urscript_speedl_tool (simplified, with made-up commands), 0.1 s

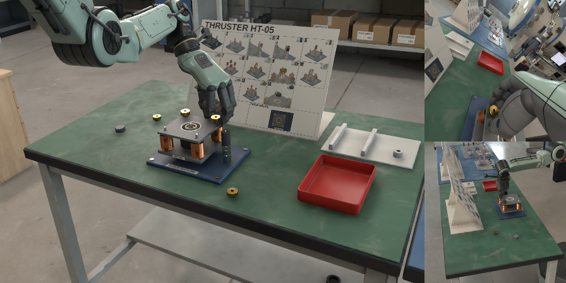R -16 456 988, 0 100 0, 66 0 -75, 32, tips 18 29 149, 31 80 150, 8 81 150, -13 49 79. Base. Camera 565, -2 47 88, 100 5 0

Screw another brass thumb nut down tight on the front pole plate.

speedl(in_tool([-0.001, 0.003, 0.002, 0.02, -0.02, -1.55]), a=5)
rq_move(188)
set_thumb([0.000, 0.000, 0.000])
set_index([0.000, 0.000, 0.000])
set_middle([0.000, 0.000, 0.000])
set_ring([0.000, 0.000, 0.000])
set_base([0.000, 0.000, 0.00])
